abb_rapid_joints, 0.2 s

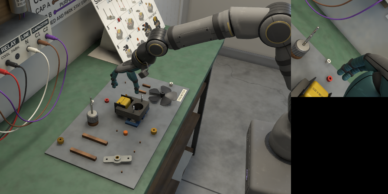R joints 4 26 1 91 -11 29 15, 597 -30 975, -3 -1 -100, 98 -18 -3, 68, tips 12 -1 105, 18 80 105, 4 80 105. Torso joints 531. Base. Camera 339 749 1608, 18 -75 -63, -96 -26 3
MoveAbsJ [4.0,25.6,1.3,90.9,-11.1,28.8,15.1], vmax, fine, tool0;
g_MoveTo 68.1;
Set_thumb [12.4,-1.1,104.6];
Set_index [17.8,79.7,105.4];
Set_middle [3.7,79.5,105.4];
Set_torso [531.0];
Set_base [0.0,0.0,0.0];

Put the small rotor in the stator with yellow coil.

MoveAbsJ [4.0,25.8,1.3,90.4,-11.0,29.0,15.0], vmax, fine, tool0;
g_MoveTo 68.4;
Set_thumb [12.4,-1.9,104.8];
Set_index [17.8,79.5,105.4];
Set_middle [3.7,79.3,105.4];
Set_base [0.1,0.1,0.0];
